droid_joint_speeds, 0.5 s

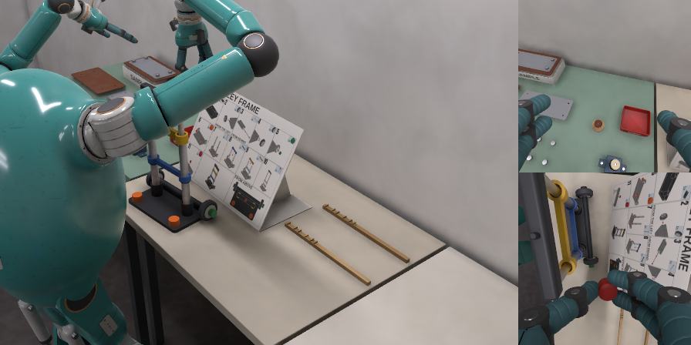R joints 108 59 -61 107 111 -103 86, 396 -122 1161, 6 1 -100, 98 -19 6, 9, tips 0 -13 145, 12 11 146, -12 14 146. L joints 49 55 -1 120 51 -97 122, 539 298 1143, 77 -9 -63, -11 -99 0, 105, tips 0 62 146, 12 -60 146, -12 -60 146. Torso joints 483. Base. Camera -799 -1170 1823, 70 50 -52, 58 -82 -1

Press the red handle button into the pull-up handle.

[0.38, -0.42, -0.15, 0.01, 0.20, 0.14, 0.50, 1.00, 0.000, -0.005, 0.004, 0.000, 0.005, 0.002, 0.000, 0.006, 0.002, 0.00, 0.00, 0.00, 0.00, 0.00, 0.00, 0.00, 0.17, 0.000, 0.000, 0.000, 0.000, 0.000, 0.000, 0.000, 0.000, 0.000, 0.000, 0.000, 0.000, 0.000]
